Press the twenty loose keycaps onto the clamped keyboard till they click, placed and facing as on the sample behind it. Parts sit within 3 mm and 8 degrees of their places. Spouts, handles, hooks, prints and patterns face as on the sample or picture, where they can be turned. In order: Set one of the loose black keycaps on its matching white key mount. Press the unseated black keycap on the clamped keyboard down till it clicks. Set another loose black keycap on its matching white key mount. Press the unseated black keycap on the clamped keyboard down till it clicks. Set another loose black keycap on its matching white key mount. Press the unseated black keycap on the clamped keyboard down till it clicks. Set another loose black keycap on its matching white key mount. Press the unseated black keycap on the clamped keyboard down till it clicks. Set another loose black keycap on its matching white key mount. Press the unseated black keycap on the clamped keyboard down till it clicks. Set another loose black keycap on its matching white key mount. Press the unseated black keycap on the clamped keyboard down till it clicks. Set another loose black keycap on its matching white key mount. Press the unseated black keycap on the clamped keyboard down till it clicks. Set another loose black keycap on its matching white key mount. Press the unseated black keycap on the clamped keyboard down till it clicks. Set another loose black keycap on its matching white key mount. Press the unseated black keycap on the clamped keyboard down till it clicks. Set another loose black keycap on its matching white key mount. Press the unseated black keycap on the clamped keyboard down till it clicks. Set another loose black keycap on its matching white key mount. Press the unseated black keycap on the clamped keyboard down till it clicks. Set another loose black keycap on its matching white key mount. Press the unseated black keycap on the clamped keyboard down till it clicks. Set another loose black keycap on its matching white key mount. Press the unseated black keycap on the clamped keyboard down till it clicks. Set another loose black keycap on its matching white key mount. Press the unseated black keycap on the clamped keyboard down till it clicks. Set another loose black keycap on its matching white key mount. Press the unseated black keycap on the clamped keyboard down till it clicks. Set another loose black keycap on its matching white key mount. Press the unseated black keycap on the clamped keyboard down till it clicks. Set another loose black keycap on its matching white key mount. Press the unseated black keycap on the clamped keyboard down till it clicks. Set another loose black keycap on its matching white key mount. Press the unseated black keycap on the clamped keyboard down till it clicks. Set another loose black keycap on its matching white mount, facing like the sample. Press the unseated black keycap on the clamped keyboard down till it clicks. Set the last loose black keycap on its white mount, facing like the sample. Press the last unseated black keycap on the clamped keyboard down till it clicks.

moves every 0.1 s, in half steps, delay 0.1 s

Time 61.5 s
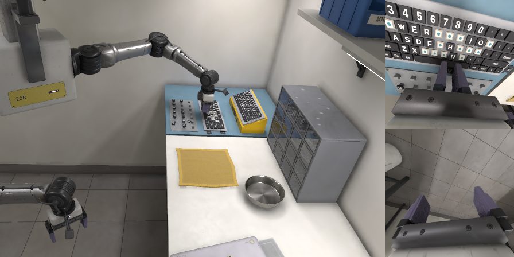C534 R418724418500600500421500439094e337684427 L541700602499600500509500400015e470629634

L509520524
L502516507
L501510498
L501506498
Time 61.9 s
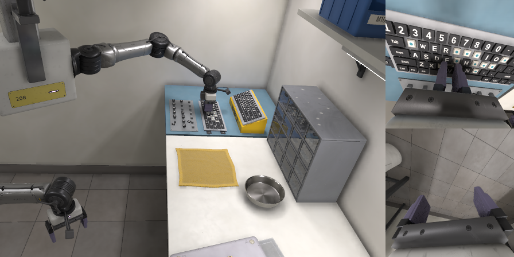C534 R418724418500600500421500439094e337684427 L542703605500600500509500400015e470630633

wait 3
L500502500500500500510
L500502500500500500509
hold
hold
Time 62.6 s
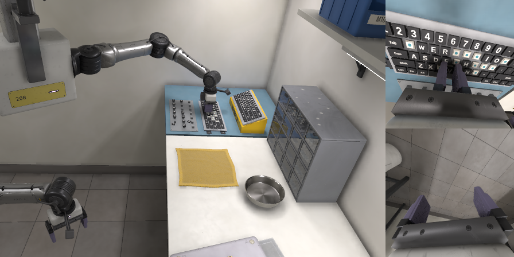C534 R418724418500600500421500439094e337684427 L542703605500600500509500400015e471630633

hold
hold
L499498498498500499500
L499490491492500500500e496504507
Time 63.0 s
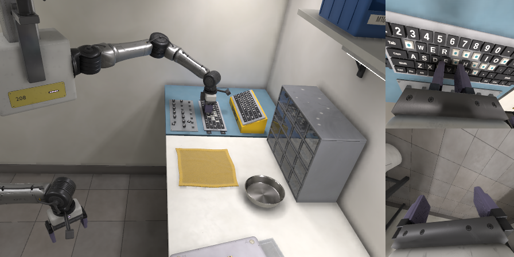C534 R418724418500600500421500439094e337684427 L542703605500600500509500400024e470630633

L501488484490500499500e499504504
L503496478e505504497
L503506478e509502492
L502512488e506502494
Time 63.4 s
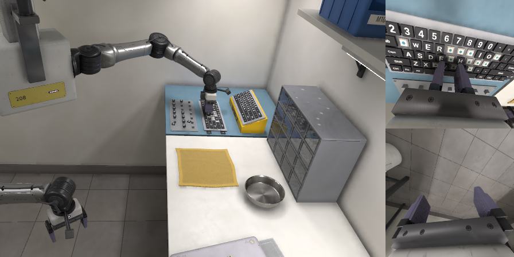C534 R418724418500600500421500439094e337684427 L543702601501600495509495401024e471631633

L501518498e506502494
L499528502e507504492
L499536502e507506490
Le507506492
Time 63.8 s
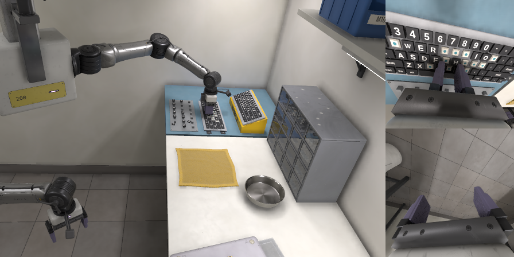C534 R418724419500600500421500439094e337684427 L543703600500600496509496401023e471630632

hold
hold
hold
L499512502503502497500
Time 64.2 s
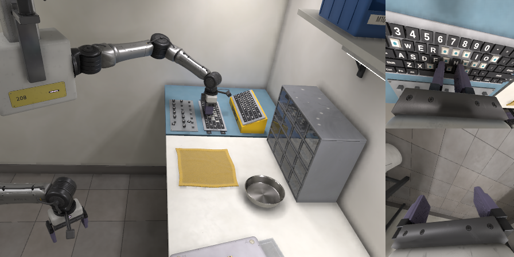C534 R418724419500600500421500439094e337685427 L543703600499600497509497400023e472631632

L495494503507502498500
L475482499
L451474495
L426482490
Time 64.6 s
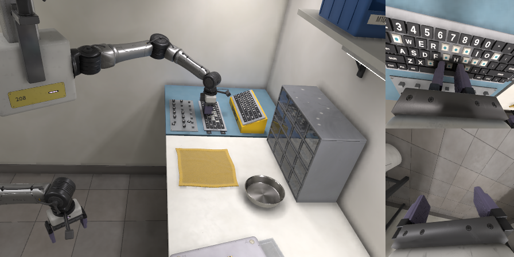C534 R418724418500600500421500439094e337685427 L537700600500600500509500400024e468629636

L407492484e447486549
L397500481e444488547
L398504483e448488540
L420510488e462494528
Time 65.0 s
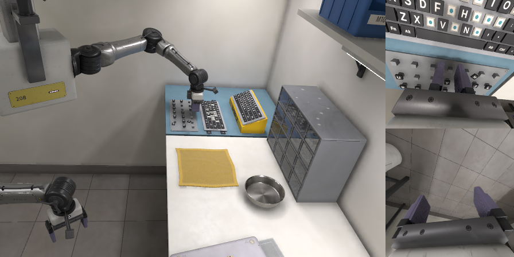C534 R418724418500600500421500439094e337685427 L516700596500600500508500400024e457626646

L446516492
L475516494
L492514498
L500510500
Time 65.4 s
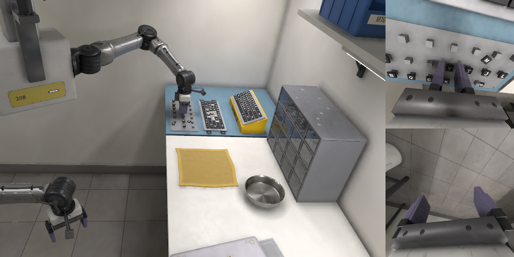C534 R418724418500600500421500439094e337684427 L509702595500600500509500400024e454626648

L500506500
hold
hold
hold
L502500501500500500476
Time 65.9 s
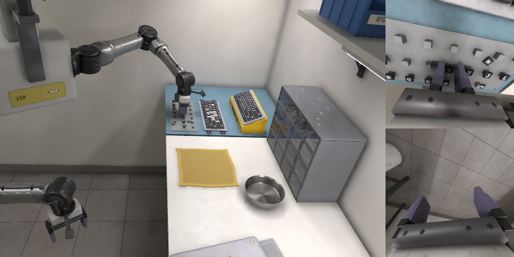C534 R418724418500600500421500439094e337684427 L509703595500600500508500400024e454626647

hold
L500500500
hold
hold
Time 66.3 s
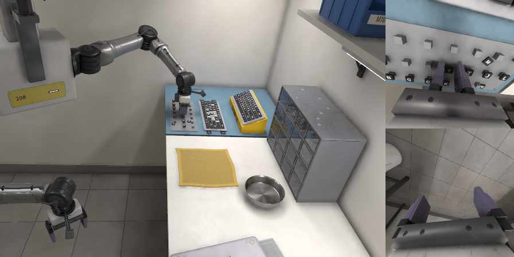C534 R418724418500600500421500439094e337684427 L509703595500600500508500400017e454626647

hold
hold
hold
L500496500
L500486500
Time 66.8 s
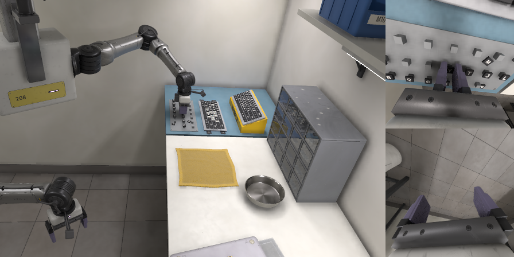C534 R418724418500600500421500439094e337684427 L509703595500600500508500400015e454626647

L512480502
L534480504
L561486506
L583492509
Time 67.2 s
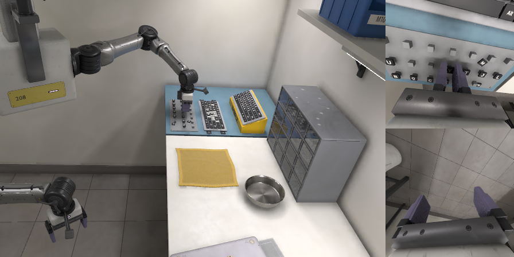C534 R418724418500600500421500439094e337684427 L518699596500600500508500400015e457626646

L598496509
L600498510
L599500512
L599502512
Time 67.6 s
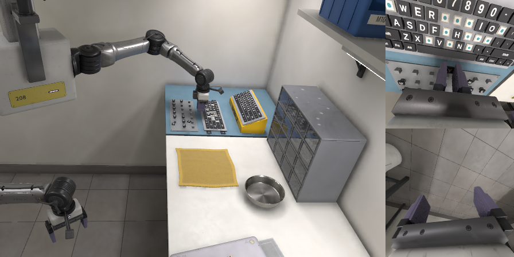C534 R418724418500600500421500439094e337684427 L537699598499600499508499400015e468629636

L587508510
L565516507
L538520505
L516520503
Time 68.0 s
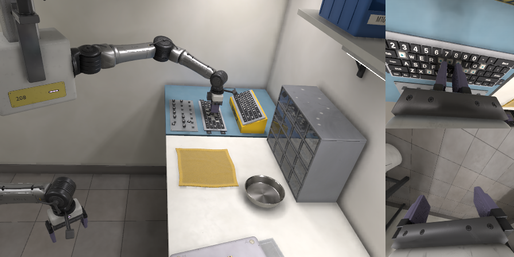C534 R418724418500600500421500439094e337684427 L552702600500600500508500400015e477632625

L504516501
L500510500
hold
hold
